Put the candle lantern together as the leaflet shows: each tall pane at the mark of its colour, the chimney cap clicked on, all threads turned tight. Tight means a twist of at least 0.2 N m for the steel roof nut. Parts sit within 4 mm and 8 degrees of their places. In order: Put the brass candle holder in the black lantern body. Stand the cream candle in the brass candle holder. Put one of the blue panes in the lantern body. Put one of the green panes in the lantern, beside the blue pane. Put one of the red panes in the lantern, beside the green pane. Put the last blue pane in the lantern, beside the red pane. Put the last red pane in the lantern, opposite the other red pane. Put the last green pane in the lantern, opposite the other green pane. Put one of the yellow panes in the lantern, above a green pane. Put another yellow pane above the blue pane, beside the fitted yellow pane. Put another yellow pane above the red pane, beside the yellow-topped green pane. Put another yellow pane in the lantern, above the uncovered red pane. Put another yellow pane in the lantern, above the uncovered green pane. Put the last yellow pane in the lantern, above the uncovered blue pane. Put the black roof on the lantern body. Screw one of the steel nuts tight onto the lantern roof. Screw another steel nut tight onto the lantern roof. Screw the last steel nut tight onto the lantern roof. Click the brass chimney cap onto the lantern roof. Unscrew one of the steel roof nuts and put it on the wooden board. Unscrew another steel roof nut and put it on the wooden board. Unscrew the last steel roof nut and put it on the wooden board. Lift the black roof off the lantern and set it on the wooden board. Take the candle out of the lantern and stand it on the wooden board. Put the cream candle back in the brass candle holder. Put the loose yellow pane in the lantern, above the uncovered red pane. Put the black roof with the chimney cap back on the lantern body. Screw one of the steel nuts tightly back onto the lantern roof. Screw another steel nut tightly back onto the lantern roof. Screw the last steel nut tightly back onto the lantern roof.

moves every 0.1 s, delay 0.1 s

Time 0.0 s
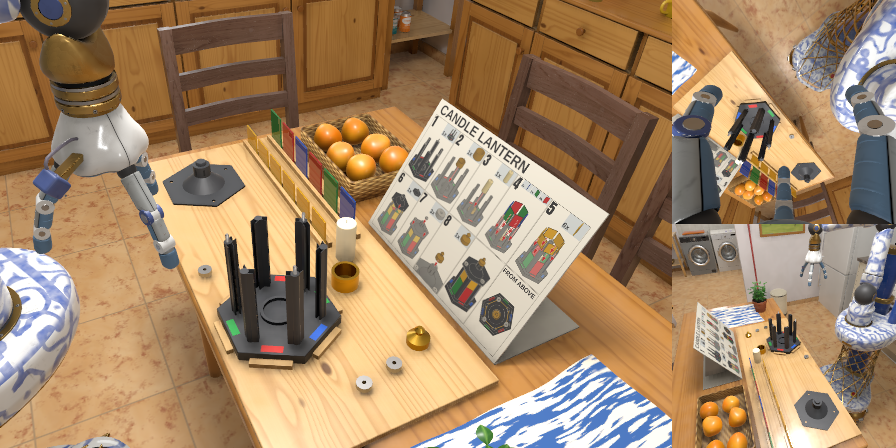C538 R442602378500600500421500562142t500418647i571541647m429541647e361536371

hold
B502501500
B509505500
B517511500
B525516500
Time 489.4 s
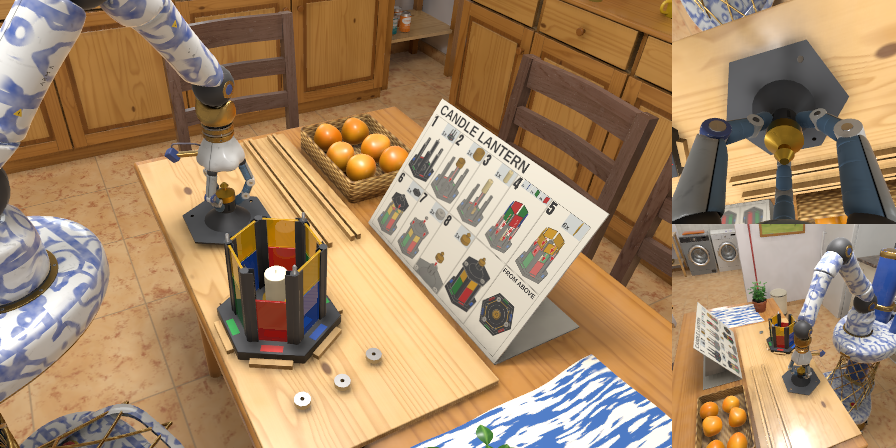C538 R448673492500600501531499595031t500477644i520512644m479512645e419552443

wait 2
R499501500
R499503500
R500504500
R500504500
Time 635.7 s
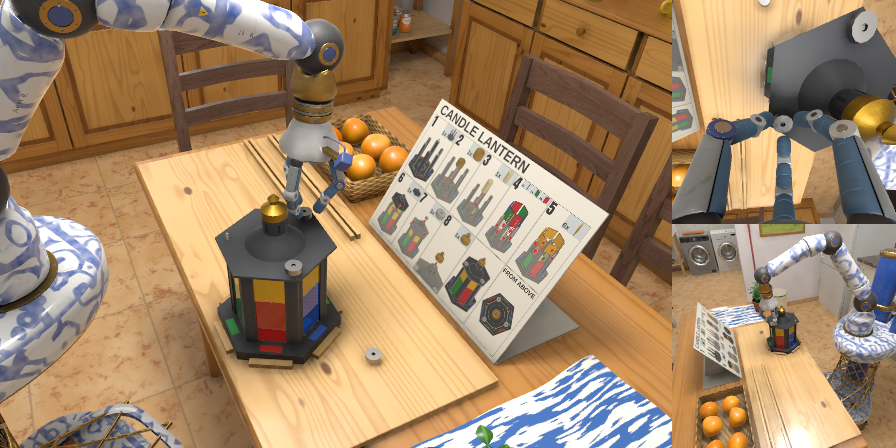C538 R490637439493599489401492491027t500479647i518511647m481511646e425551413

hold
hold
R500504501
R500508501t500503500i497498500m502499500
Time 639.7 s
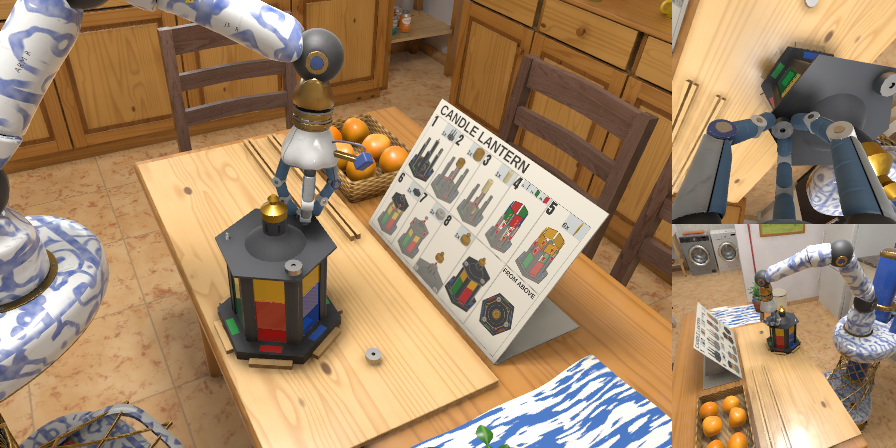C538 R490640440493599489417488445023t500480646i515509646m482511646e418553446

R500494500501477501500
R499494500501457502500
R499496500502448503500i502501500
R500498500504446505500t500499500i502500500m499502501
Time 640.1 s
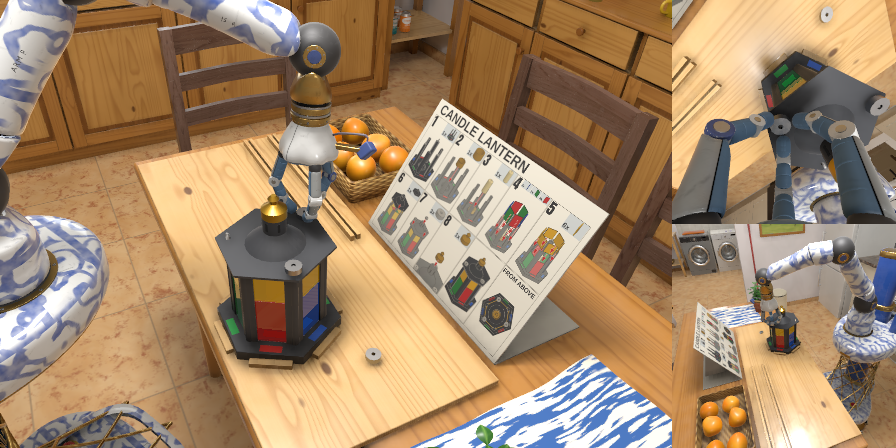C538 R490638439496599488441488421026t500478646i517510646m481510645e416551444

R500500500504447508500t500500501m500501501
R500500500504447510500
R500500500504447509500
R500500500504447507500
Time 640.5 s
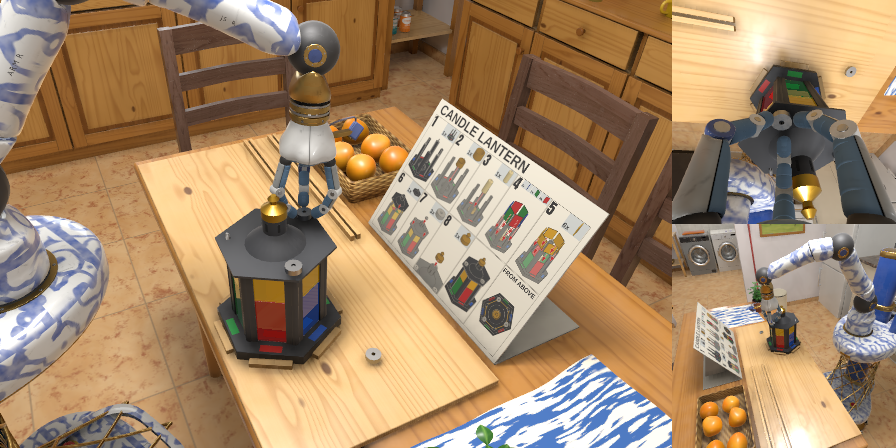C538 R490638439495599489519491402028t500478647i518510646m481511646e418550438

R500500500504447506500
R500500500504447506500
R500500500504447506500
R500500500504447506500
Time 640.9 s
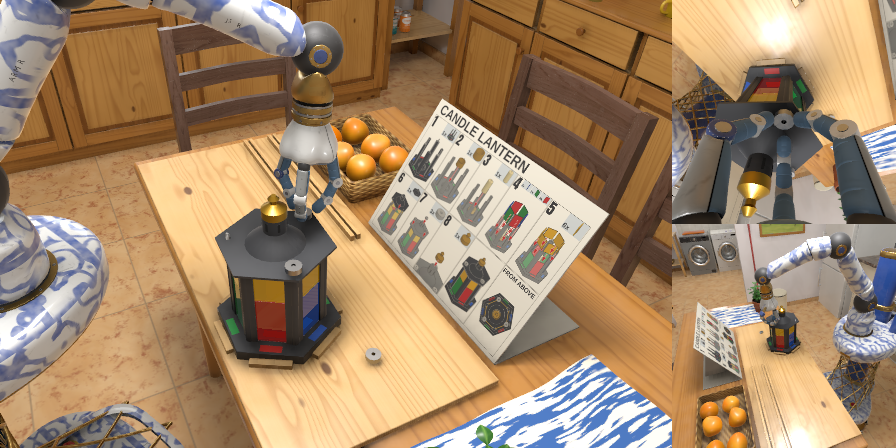C538 R490638439494599489585500447027t500478647i518510646m481511646e419549434

R500500501504446506500
R500500501505446506500
R500499500504447506500
R500499500504447506500
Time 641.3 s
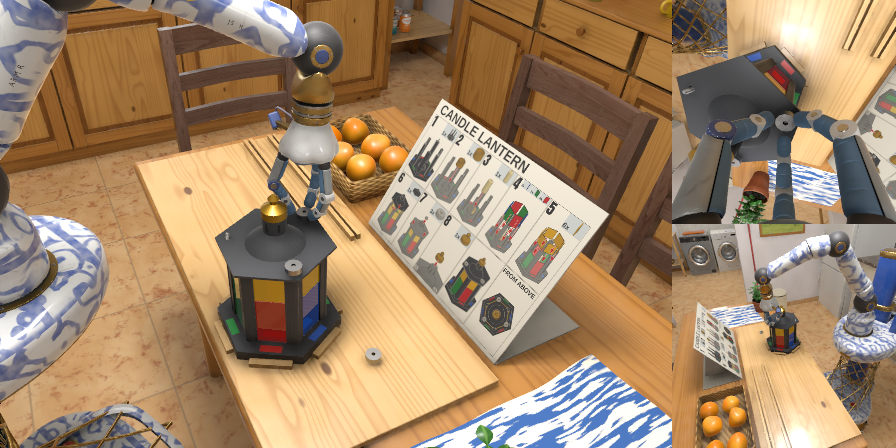C538 R490638439494599489596509527027t500478647i519510646m481511646e420549429

R500500500504447506500
R500500500504447505500
R500500500504446505500
R500500500504446506500
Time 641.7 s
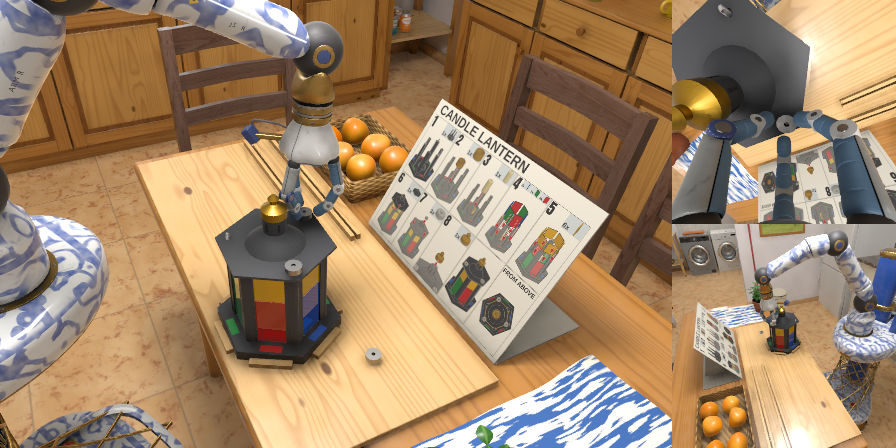C538 R490638439494599489545512589027t500478647i519510646m481511646e421549425

R500500500504447506500
R500500500504447506500
R499500500504447506500
R500500501504447505500e503502487
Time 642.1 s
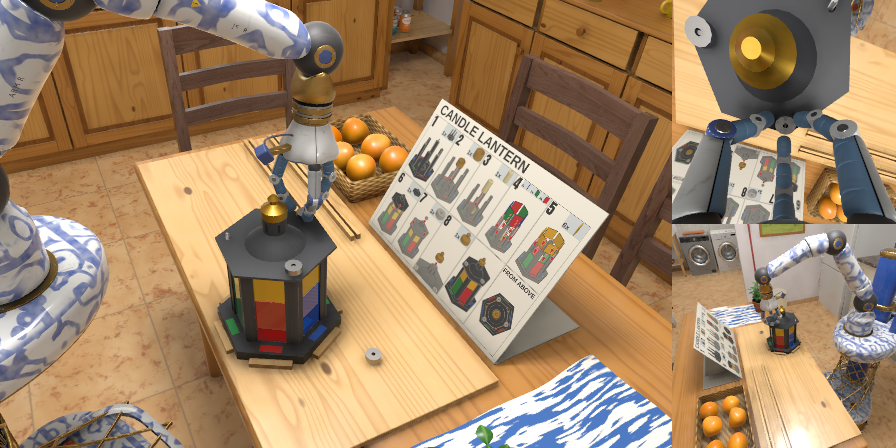C538 R490638439494599489464508593027t500478647i519510646m481511646e422549421

R500500500504446505500
R500499499504446506500
R500499500504447506500
R500500500504451505500
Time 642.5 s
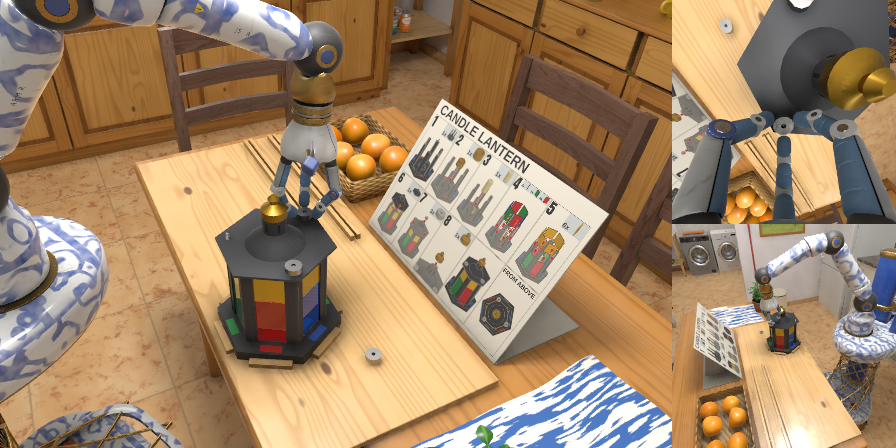C538 R490638439494599489407498537027t500478647i519510646m481511646e424550416

R500500500503469503500
hold
hold
hold
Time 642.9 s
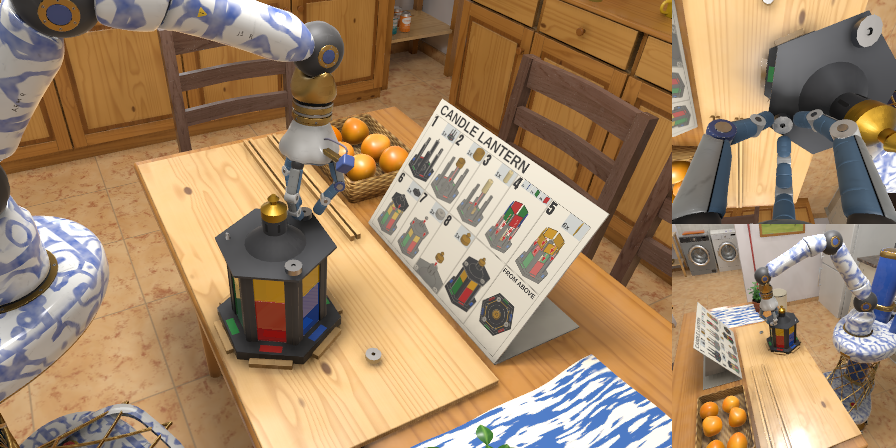C538 R491638439494599489401492490027t500478647i519510646m481511646e425551413

hold
R500504501
R500508502t500504499i498499500m502499500
R500507501i497499499m503498499
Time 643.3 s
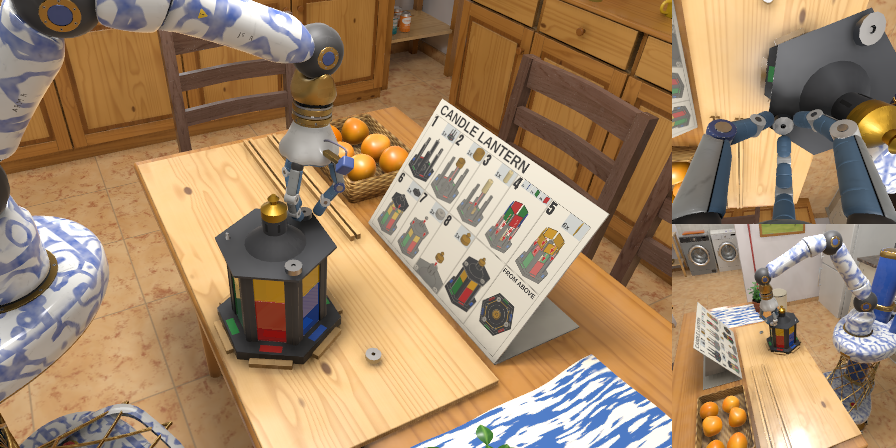C538 R491639439494599490401493490027t500478647i519510646m481511646e425551413

R499504500t500513495i486492493m515492493
Rt500519490i476486485m524486485
R500500500500503499500t500515492i481489489m518490489
R500500500498522498500t500514493i483491490m516491490
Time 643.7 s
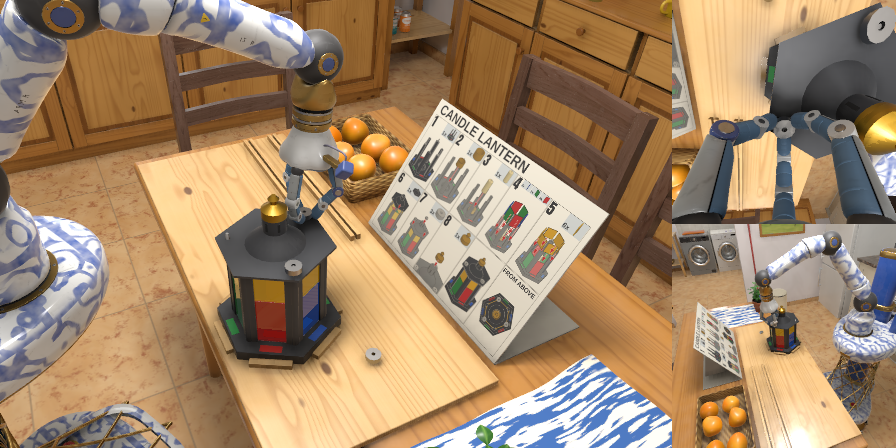C538 R491641439494599490401493491019t500483645i516508645m485509645e425551414

R500500500496543496500t500513494i483492491m516490491
R500500500496552495500t500514493i481492490m516489490
R500500500496554494500t500516492i478491488m519487488
R500500500496554494500t500518490i476490486m521486486
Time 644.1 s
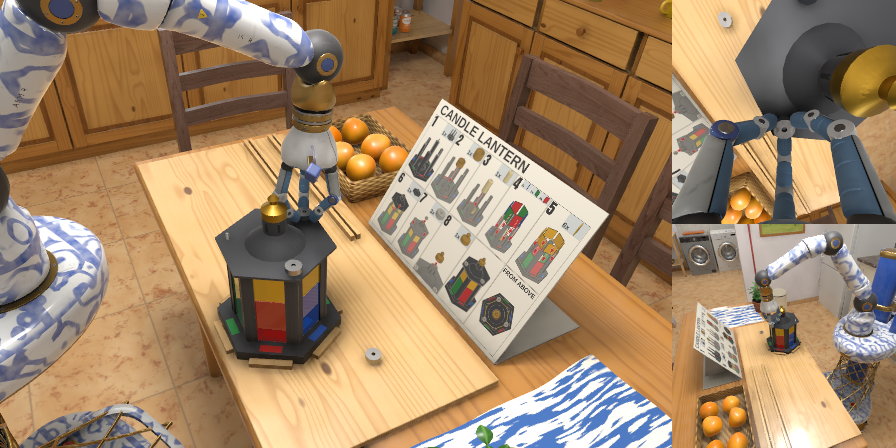C538 R490641440494599490415500552019t500483646i516508645m485509645e424550417

R500500500496553495500t500519490i475489485m522486486
R500500500496553495500i476490485m521486486
R500500500495554494500
R500500500495554494500
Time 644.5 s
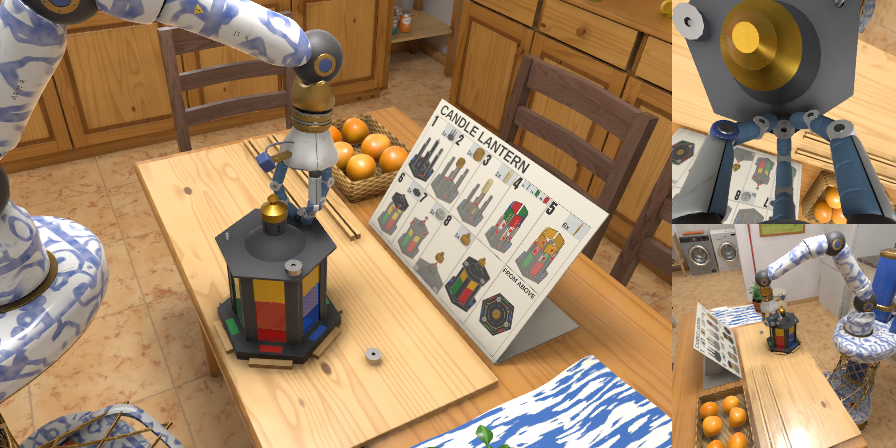C538 R490641440494599490480509598018t500483646i516507645m485509645e423550421

R501500499496554495500i477491487
R501500499496554495500
R501500499495553494500
R501500499495553494500
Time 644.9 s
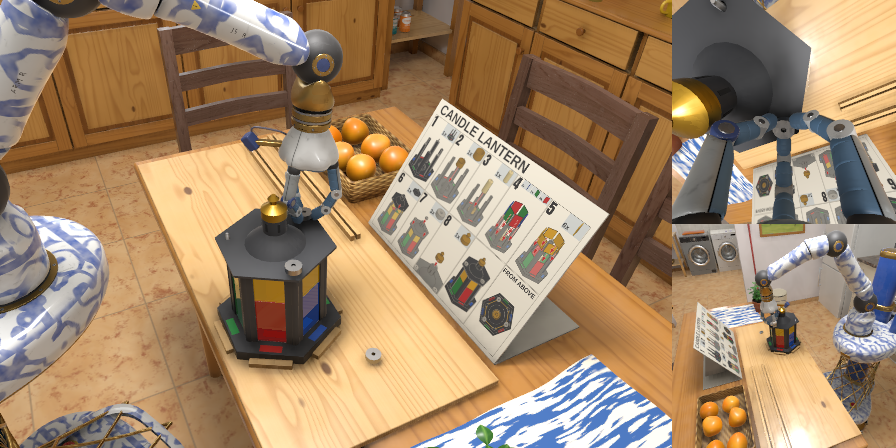C538 R490641440494599490559512580018t500483646i515507644m485509645e422549426

R501500499496554494500
R501500499496554495500i478493488m521486486
R501500498496553495500
R501500498495553494500e499500507
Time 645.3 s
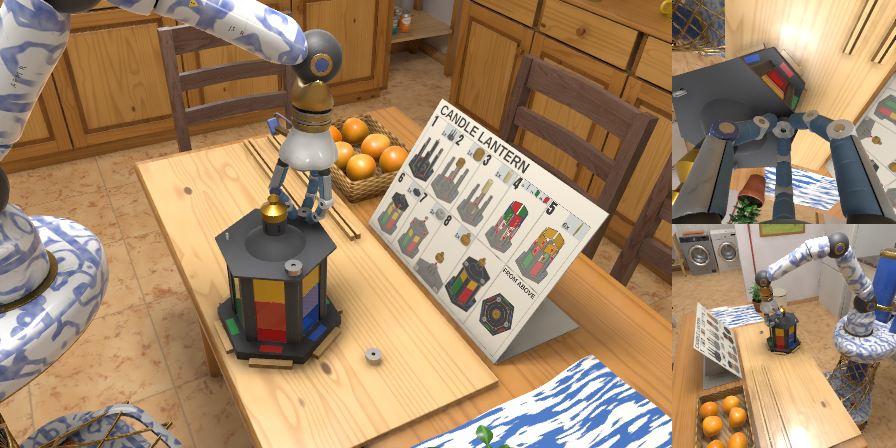C538 R490641440493599490599508510018t500483646i515506644m485509645e421550431

R500499498495554494500
R500500498496554494500
R500500498496554494500t500518490i479494489
R500499497495553495500
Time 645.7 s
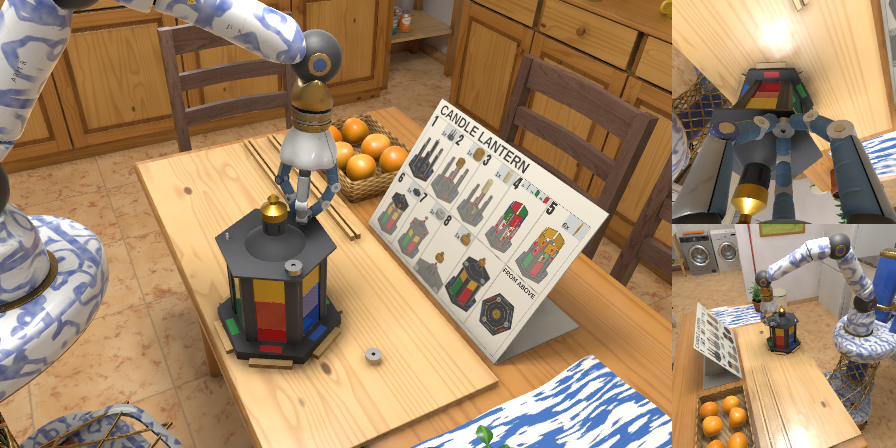C538 R490641440494599490575498434018t500483645i515507644m484509646e420550434

R500499497495553495500
R500499497495554494500i479493489m523485484
R500499497496554494500
R500499497496554494500
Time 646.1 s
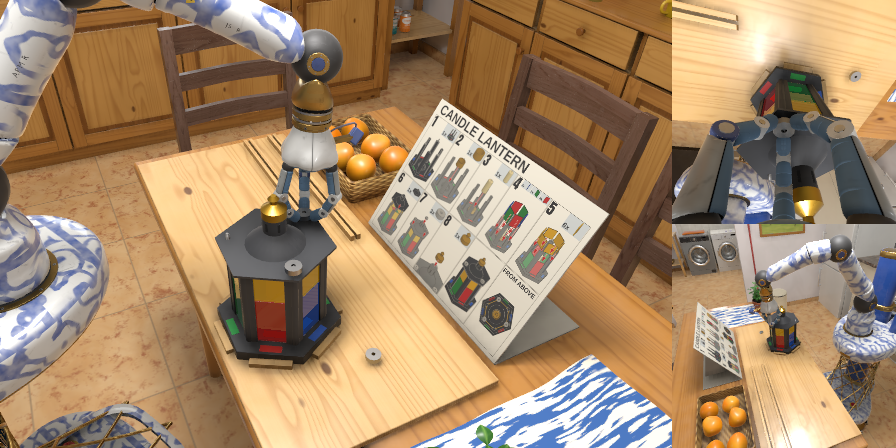C538 R491641440494599490502490401018t500484645i514508645m484509646e419551439

R499499497495554495500t500513493i483494491m518488488
R499499498495553495500t500505498i494498498m507496497
R499499498496550495500t500499500i501500500m500501500
R499499498497531497500t500499500m499501500
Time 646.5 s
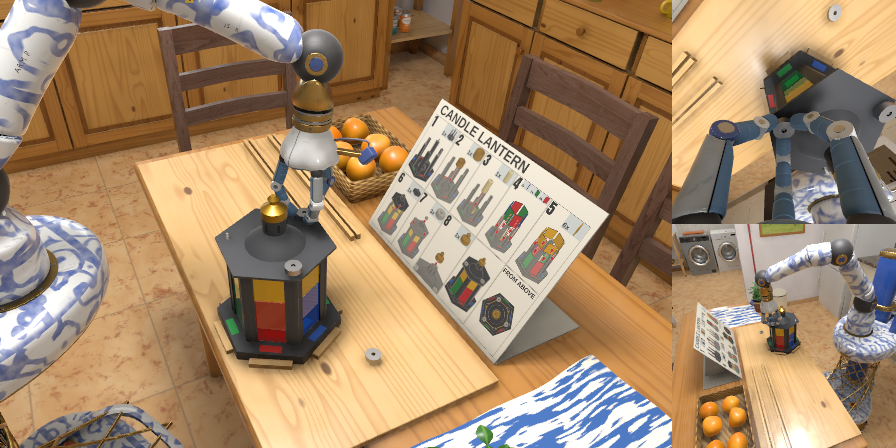C538 R491641440494599490428489431020t500483645i515509645m483509646e418552445

Rt500499500i501501499m499501500
R500497500499501500500t500499499i501501499m499500499
R500495500500496500500
R499494500501477501500
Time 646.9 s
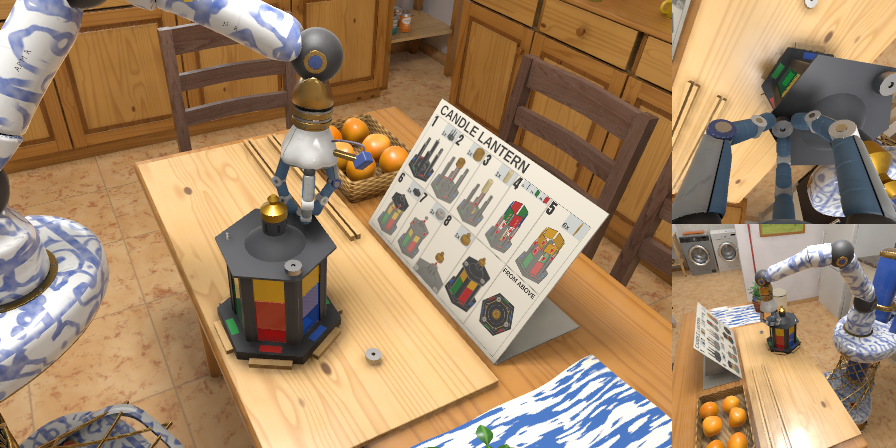C538 R491640440494599489417489445024t500480645i516509645m481510646e418553447

R499495499501457502500
R499496500502448504500
R500498500503447506500t500498502i502502502m500501501
R501500500504447507500t500500501i499500500m504499499
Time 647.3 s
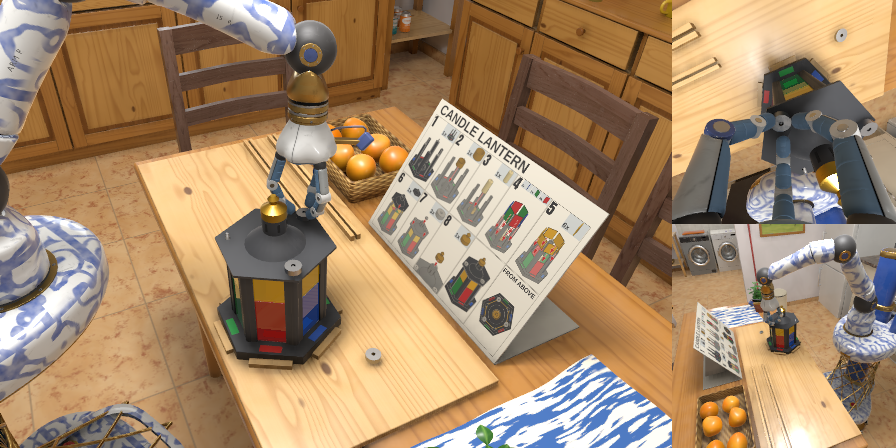C538 R490638440497599489467488406024t500480645i517509644m481510646e416550443

R500500500504447509500t500498502i502501502m500501501
R500500500503447508500t500504499i495497499m506497498
R500500500504447507500t500499500i502501501m499501501
R499500500504447506500t500499500
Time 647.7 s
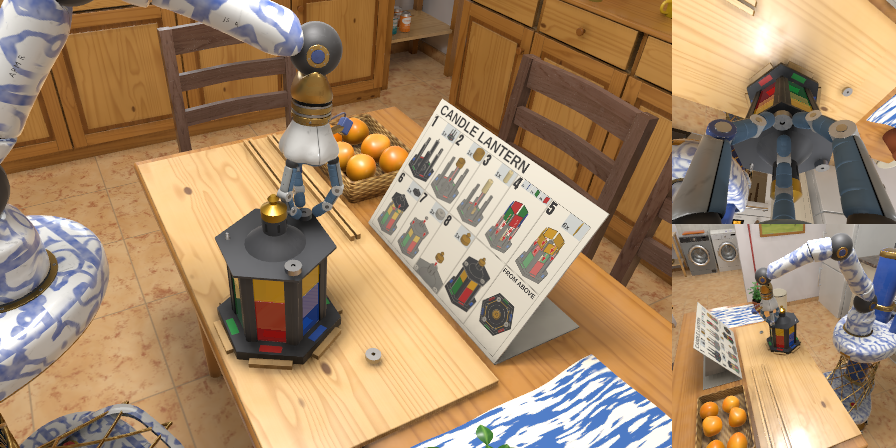C538 R490638439494599489547493412022t500480646i516509646m484509645e418550438

R500500500504446506500i503502501
R500500500504446506500m498501501
R500500500504447506500
R500500500504447506500
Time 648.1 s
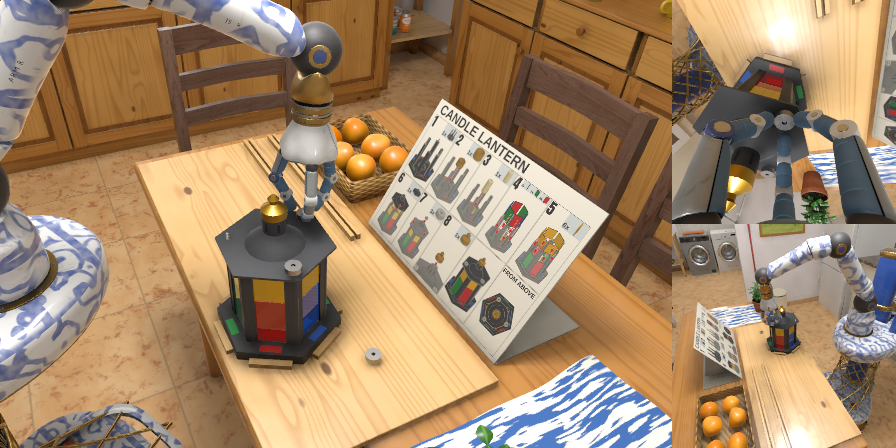C538 R490638439494599489597503475027t500478646i519511646m482511647e419549433

R500500500504447506500
R500500500504447506500
R500499500504447505500
R500499500504447505500
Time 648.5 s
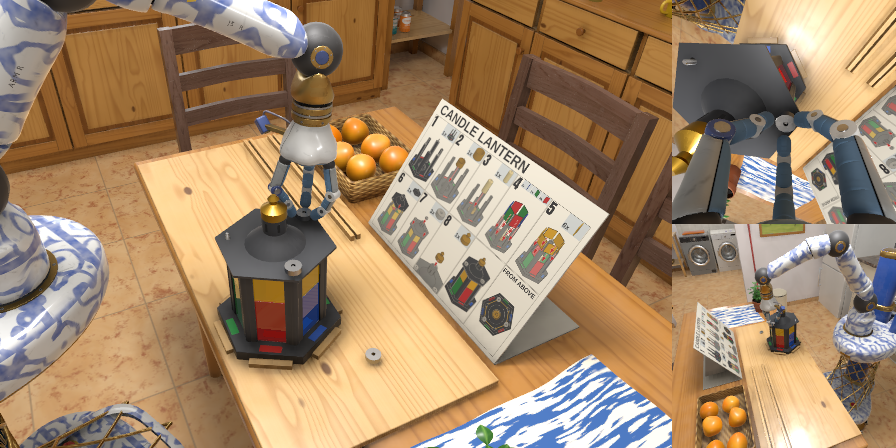C538 R490638439494599490584511554027t500478646i519511646m481511647e420549429

R500500500504447506500
R500500501503446506500
R500500501504446506500
R499500500504447506500
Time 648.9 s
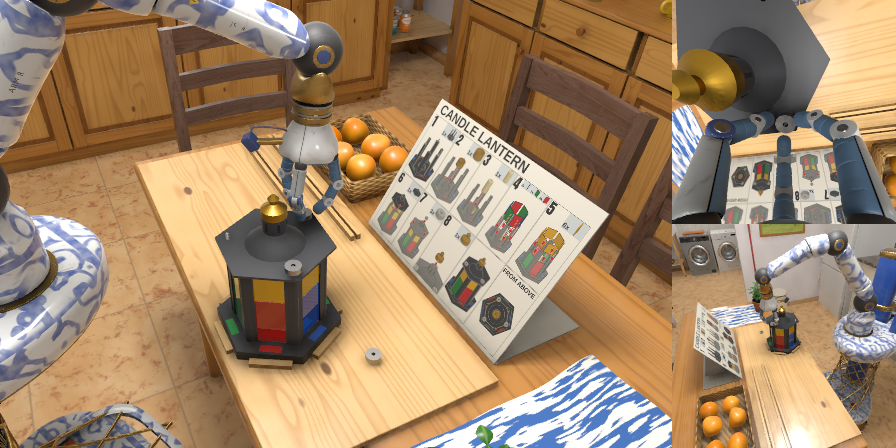C538 R490638440494599489516512598027t500478646i519511646m481511647e421549425

R500500500504447505500
R500500501504447505500
R500500500504447505500
R500500499504446505500
